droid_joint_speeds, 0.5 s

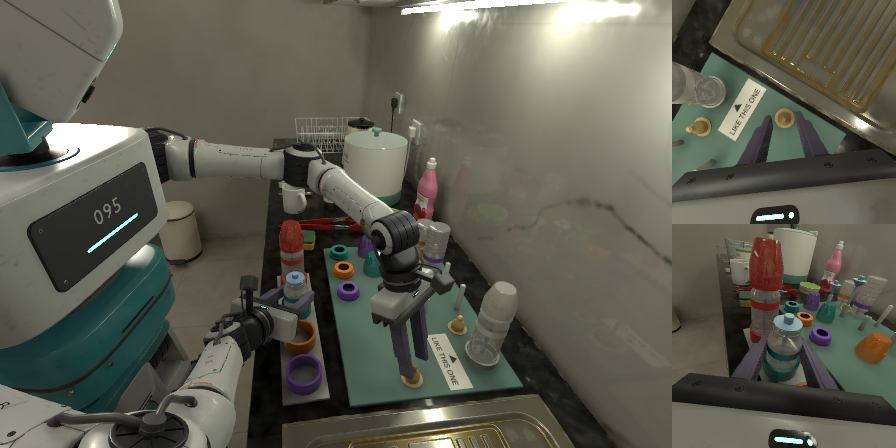R joints 85 9 -125 110 -31 -29 -64, 351 208 57, 21 91 -37, 98 -22 0, 55. L joints 84 21 -89 73 -100 71 17, 605 64 56, 24 -17 -96, -59 -81 0, 42. Torso joints 384. Base. Camera 498 -359 589, -9 86 -51, 99 12 3

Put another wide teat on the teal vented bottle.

[0.00, 0.00, 0.00, 0.00, 0.00, 0.00, 0.00, 0.65, -0.08, -0.02, -0.03, -0.04, -0.05, -0.09, -0.01, 0.68, 0.000, 0.000, 0.000, 0.000]
